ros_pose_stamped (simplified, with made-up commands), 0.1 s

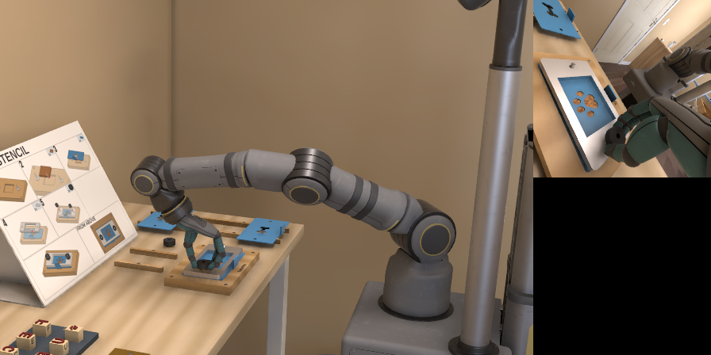R 487 67 895, 1 -1 -100, -94 -33 -1, 20, tips 13 23 104, 20 56 105, 6 55 105. Base. Camera -50 1587 1549, 25 -93 -28, -96 -27 4
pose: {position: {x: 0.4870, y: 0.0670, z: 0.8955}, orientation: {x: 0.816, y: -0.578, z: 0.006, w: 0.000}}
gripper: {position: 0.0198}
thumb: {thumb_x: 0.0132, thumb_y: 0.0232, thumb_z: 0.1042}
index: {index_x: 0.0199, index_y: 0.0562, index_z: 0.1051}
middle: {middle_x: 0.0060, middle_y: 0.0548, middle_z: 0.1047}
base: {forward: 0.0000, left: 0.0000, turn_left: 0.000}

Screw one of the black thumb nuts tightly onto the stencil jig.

pose: {position: {x: 0.4870, y: 0.0666, z: 0.8960}, orientation: {x: 0.816, y: -0.578, z: 0.003, w: 0.000}}
gripper: {position: 0.0066}
thumb: {thumb_x: 0.0131, thumb_y: 0.0221, thumb_z: 0.1042}
index: {index_x: 0.0192, index_y: 0.0562, index_z: 0.1051}
middle: {middle_x: 0.0059, middle_y: 0.0549, middle_z: 0.1038}
base: {forward: 0.0001, left: -0.0001, turn_left: 0.000}
